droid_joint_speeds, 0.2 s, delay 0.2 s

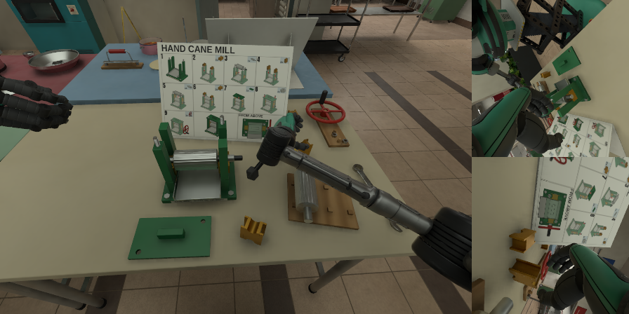R joints 49 32 -59 101 -14 -90 13, 581 -218 883, 24 -81 -53, 96 28 0, 47, tips 15 17 124, 21 78 126, 4 80 125, -12 79 122, -28 81 109. L joints 48 79 -20 103 124 -88 -141, 468 304 1089, 69 -42 -58, 70 59 40, 46, tips 14 -17 125, 21 -77 126, 3 -77 125, -12 -78 122, -28 -80 109. Torso joints 244. Base. Head -3 40. Camera 139 -4 1295, 68 -4 -73, -5 -100 1

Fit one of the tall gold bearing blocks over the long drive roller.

[-0.07, 0.00, -0.02, -0.13, -0.06, 0.14, 0.09, 0.52, 0.000, -0.014, 0.001, 0.000, 0.005, 0.002, 0.000, 0.000, 0.000, 0.000, 0.000, 0.000, 0.000, 0.000, 0.000, 0.00, 0.00, 0.00, 0.00, 0.00, 0.00, 0.00, 0.52, 0.000, 0.000, 0.000, 0.000, 0.000, 0.000, 0.000, 0.000, 0.000, 0.000, 0.000, 0.000, 0.000, 0.000, 0.000, 0.000, 0.000, 0.000, 0.00, 0.00, 0.00]
